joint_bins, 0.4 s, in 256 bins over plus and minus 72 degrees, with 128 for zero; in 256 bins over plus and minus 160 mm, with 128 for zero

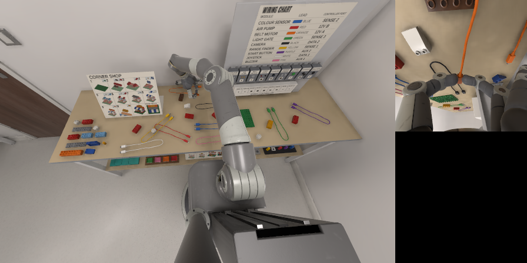R joints -2 74 41 51 -94 104 26, 738 110 61, -8 -43 -90, 95 -31 7, 7, tips 0 -18 157, 30 124 157, 0 12 159, -30 125 157. Torso joints 754. Base. Head -4 62. Camera 5 152 824, 47 -3 -88, -7 -100 0

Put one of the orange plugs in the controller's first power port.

125 109 125 140 118 141 104 0 128 128 128 128 128 128 128 128 128 128 128 128 128 128 128 128 128 128
